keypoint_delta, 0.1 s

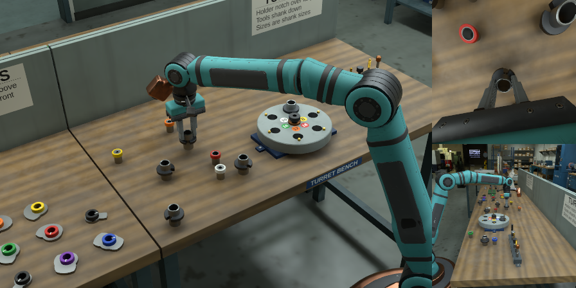R -125 1037 1495, 0 100 0, -89 0 -46, 31. Base. Camera 1102, -2 59 81, 100 3 0

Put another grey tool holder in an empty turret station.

R543470502473500484526500519 B500500500
